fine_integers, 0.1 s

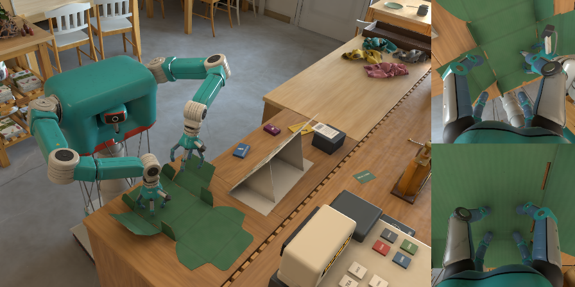R 470 -85 814, 1 -1 -100, -59 -81 0, 56, tips 0 -35 122, 38 0 123, 0 35 122, -35 0 122. L 497 62 982, 7 -25 -97, 56 -79 24, 92, tips 0 55 123, 50 0 123, 0 -50 123, -51 0 123. Base. Camera 1348 -644 1973, -55 55 -63, 68 73 5
47036,-8487,81418,29836,-9677,167,5631,0,-3515,12234,3760,0,12251,0,3456,12207,-3522,0,12166,49747,6206,98150,27530,8604,-111,9170,0,5506,12326,4997,0,12319,0,-5004,12319,-5059,0,12328,0,0,0

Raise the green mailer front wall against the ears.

46887,-8478,80076,29823,-9583,-21,5964,0,-3672,12286,3629,0,12343,0,3669,12304,-3686,0,12296,50538,6872,97455,27275,11289,-374,7550,0,4799,12324,3800,0,12318,0,-3806,12318,-3864,0,12327,-14,0,0
